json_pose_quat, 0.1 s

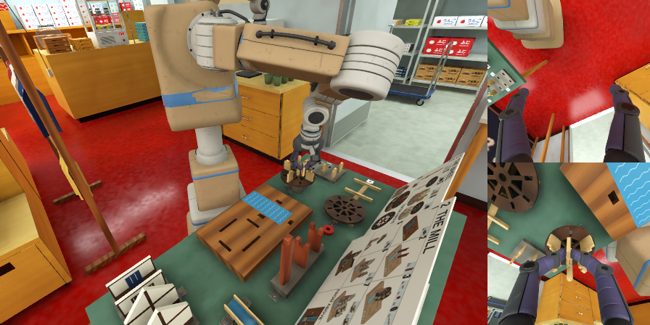R 286 -231 127, 7 25 -97, -96 29 0, 0, tips 0 -10 145, 0 7 146. L 318 316 363, 0 0 -100, -1 100 0, 126, tips 0 75 146, 0 -74 147. Base. Camera -70 -834 597, 20 81 -55, 96 -27 -4
{"right": {"position": [0.286, -0.231, 0.127], "rotation": [0.105, -0.592, 0.795, 0.079], "gripper": 0.000, "thumb": [0.000, -0.010, 0.145], "index": [0.000, 0.007, 0.146]}, "left": {"position": [0.318, 0.316, 0.363], "rotation": [0.001, -0.003, 1.000, -0.001], "gripper": 0.126, "thumb": [0.000, 0.075, 0.146], "index": [0.000, -0.074, 0.147]}, "base": [0.000, 0.000, 0.000]}

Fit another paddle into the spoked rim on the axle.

{"right": {"position": [0.284, -0.231, 0.106], "rotation": [0.104, -0.596, 0.792, 0.080], "thumb": [0.000, 0.003, 0.139], "index": [0.000, -0.011, 0.136]}}
